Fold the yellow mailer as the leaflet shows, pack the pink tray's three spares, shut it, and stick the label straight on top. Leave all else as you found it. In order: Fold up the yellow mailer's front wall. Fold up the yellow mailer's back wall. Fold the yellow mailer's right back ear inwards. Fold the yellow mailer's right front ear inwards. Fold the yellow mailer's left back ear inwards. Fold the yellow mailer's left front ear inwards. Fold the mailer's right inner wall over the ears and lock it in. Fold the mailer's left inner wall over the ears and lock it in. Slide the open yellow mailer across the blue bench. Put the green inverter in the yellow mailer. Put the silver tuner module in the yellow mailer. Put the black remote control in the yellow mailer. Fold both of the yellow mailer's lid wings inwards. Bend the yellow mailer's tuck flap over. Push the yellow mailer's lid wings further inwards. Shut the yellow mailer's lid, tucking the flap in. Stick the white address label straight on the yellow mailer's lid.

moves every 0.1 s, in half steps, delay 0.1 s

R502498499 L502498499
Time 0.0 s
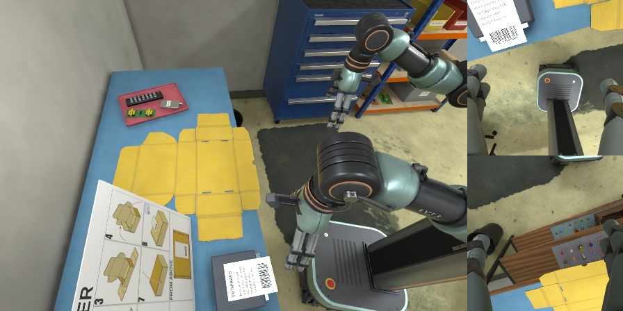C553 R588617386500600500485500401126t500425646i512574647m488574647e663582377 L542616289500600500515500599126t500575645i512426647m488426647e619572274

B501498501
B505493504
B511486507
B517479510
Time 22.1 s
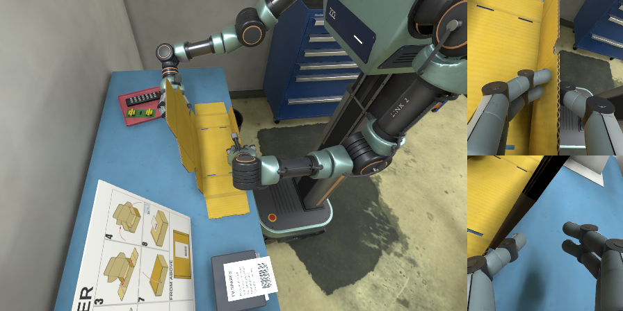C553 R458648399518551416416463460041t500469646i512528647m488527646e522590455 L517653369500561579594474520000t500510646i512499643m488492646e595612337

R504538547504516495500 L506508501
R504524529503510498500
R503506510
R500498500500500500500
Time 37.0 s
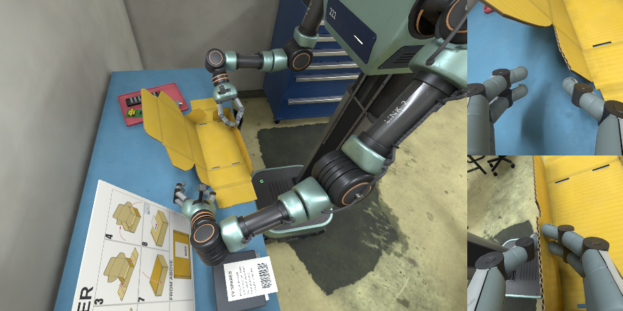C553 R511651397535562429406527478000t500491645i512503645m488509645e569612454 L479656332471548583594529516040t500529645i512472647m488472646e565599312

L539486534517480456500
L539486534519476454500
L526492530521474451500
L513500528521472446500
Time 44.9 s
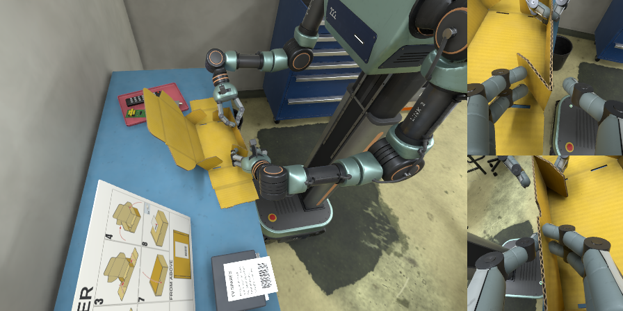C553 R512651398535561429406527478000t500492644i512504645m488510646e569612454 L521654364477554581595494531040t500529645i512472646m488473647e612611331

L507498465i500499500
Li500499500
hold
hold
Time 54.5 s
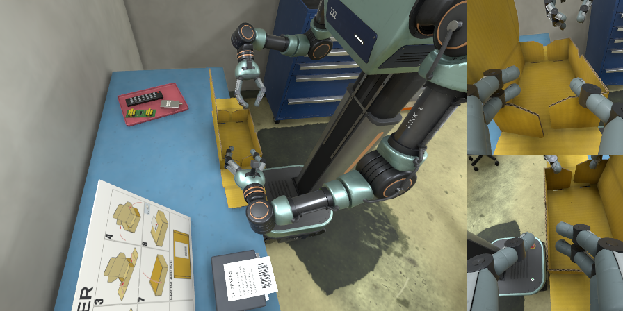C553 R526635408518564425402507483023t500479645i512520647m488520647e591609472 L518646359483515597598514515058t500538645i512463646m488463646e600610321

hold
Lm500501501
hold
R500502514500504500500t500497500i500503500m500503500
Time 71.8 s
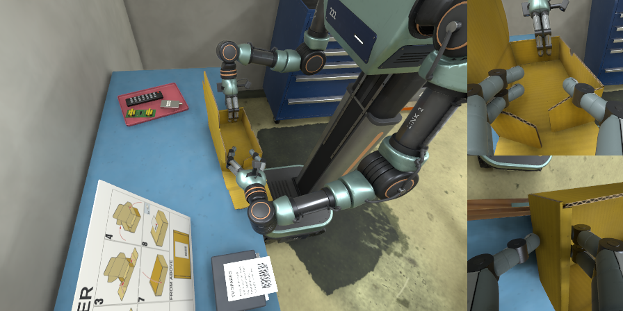C553 R508655412510591459523458412021t500483642i512521646m488521646e580612448 L519646359483515597598514515044t500529644i512468647m488468647e602610321

R491444494t500497501
R494468499
Rt500502500
Rt500501500
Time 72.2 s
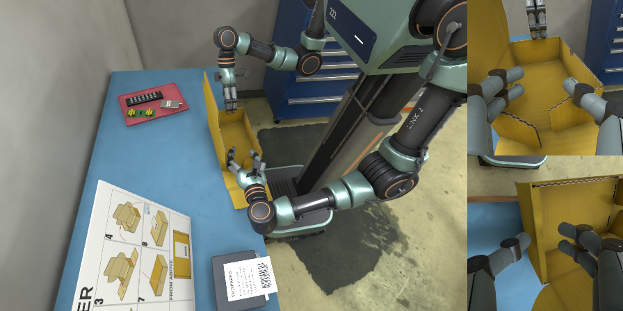C553 R506644410510591459523458412031t500475645i512523646m488523646e576612446 L519646359483515597598514515044t500529644i512468647m488468647e601610321

hold
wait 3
R504498502
hold
R501500502
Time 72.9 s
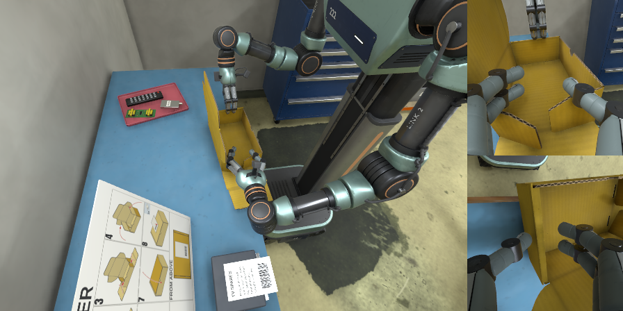C553 R506644411511591459523458412030t500476645i512523646m488523646e576612446 L519646359483515597598514515044t500529644i512468647m488468647e601610321

hold
hold
R494498512
R483496532500498500500
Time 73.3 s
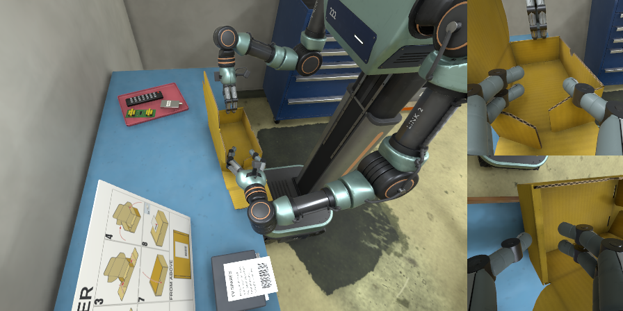C553 R506644411511591459523458412030t500476645i512523646m488523646e576612446 L519646359483515597598514515044t500529644i512468647m488468647e601610321

R483502534
R491512519500498500500
R500518503
R502518496
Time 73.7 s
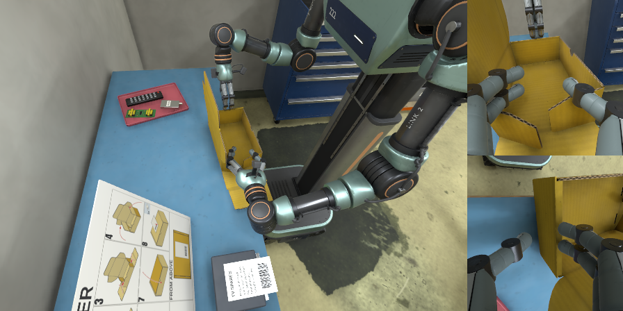C553 R503645416511591459524458413030t500476645i512523646m488523646e572612454 L519646359483515597598514515044t500529644i512468647m488468647e601610321

R503526498i500500501
R503534498m500500501
R503536498m500500502
Ri500499503
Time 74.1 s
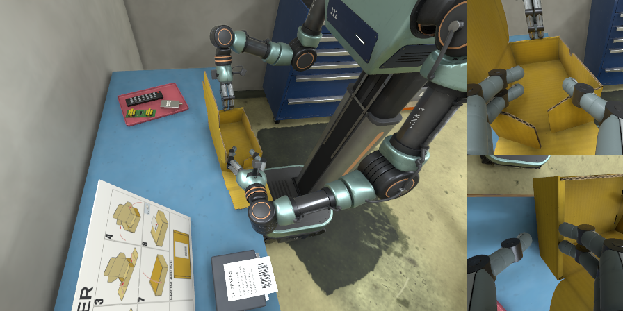C553 R503646416511590458525456414030t500476645i512524645m488524645e572612455 L519646359483515597598514515044t500529644i512468647m488467647e601610321

Rm500499503
hold
Ri500498503m500498503
R502530496i500498503 L500500500
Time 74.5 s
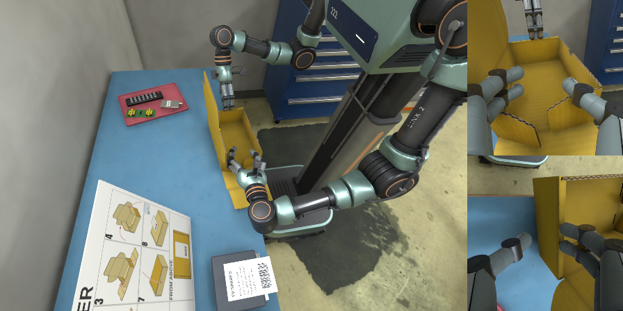C553 R503646416511589456525455414031t500476645i512524645m488524645e572612456 L519646359483515597598514515044t500529644i512468647m488467647e601610321

R502524496m500498503 L499486498
R504522495i500498503 L502476482
R504522495i500498503 L504470458t500503501i500499500
L508478435
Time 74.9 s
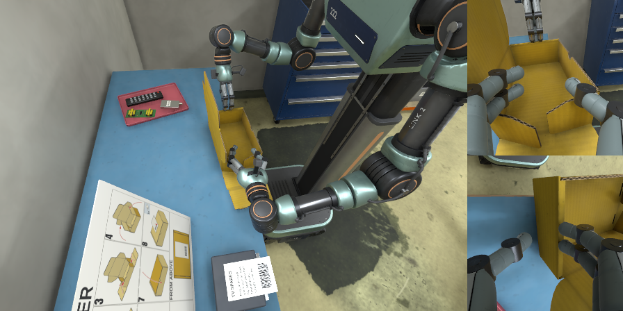C553 R503646416511589457525455414030t500476645i512523647m488523647e572612456 L520643358483516597598514515048t500532645i512468647m488467647e603610319

L510490424t500501500
L507498441
L501500474
hold
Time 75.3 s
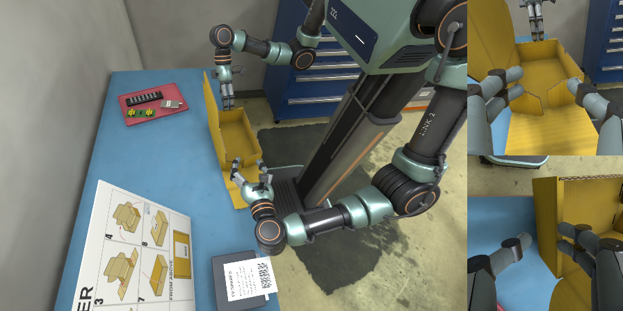C553 R503645416511590457525456414029t500476645i512522647m488522647e572612456 L522640344483516597598514515050t500534645i512468647m488467647e604606309

Rm500501501
Ri500501501
hold
L497502500
Ri500501501m500501500 L494504499
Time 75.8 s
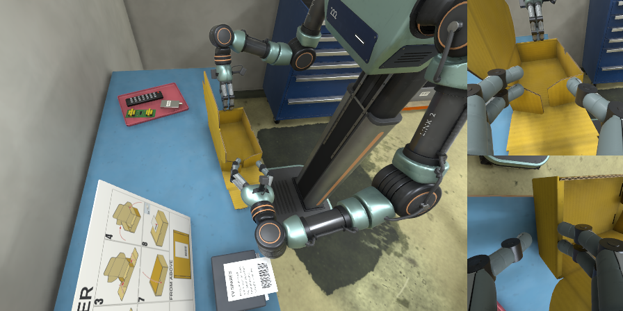C553 R503645416511590457525456414029t500476645i512522647m488522647e572612455 L522640344483515597598514515049t500534645i512468647m488467647e604606308

hold
Rm500501501 L496500498
hold
hold
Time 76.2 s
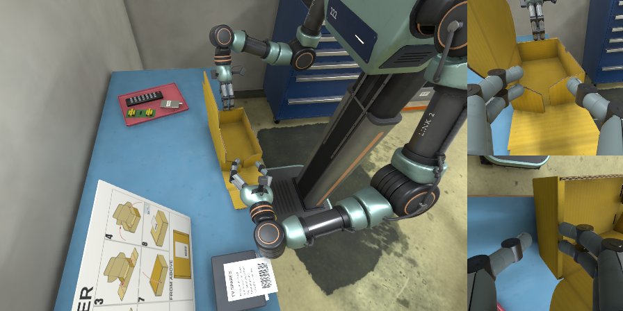C553 R503646416511590457525456414030t500476645i512523646m488523646e572612455 L521640343483515597598514515049t500534645i512468647m488467647e603606308

Ri500501502 L482518496490494493500t500497500i500503500m500503500
L466534490481488484500i500502500m500502500
L459538487478488483500t500489498i500508499m500508499
L457538489477486482500t500498500i500501500m500501500
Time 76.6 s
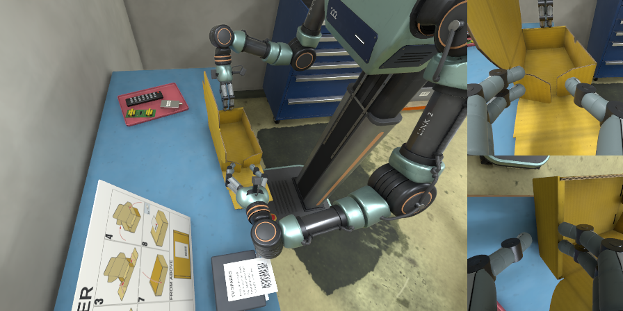C553 R503646416511590457525456414030t500476645i512523646m488523646e572612455 L517645342479526594598509519045t500532645i512469647m488469647e602606309

L456538490477486482500t500490498i500508499m500508499
L457536494478488483500t500502501i500500501m500500501
Rm500501502 L465526520486492490500
Ri500501503 L475514547494498499500
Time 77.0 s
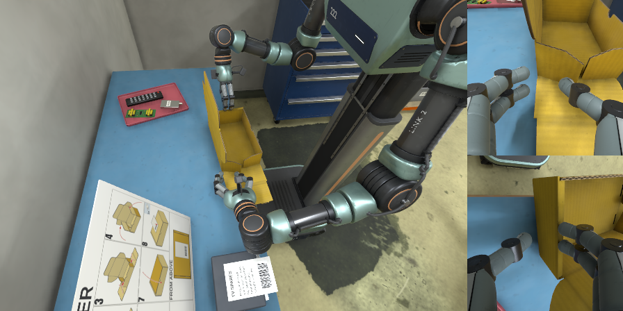C553 R503646416511590458525456414030t500476645i512523646m488523646e572612455 L508654341475543587596501527034t500526645i512474646m488474646e596607311

L479504559499508513500m500499500
L480498558500516527500
L480494548497522541500
L479492539497530554500t500501500
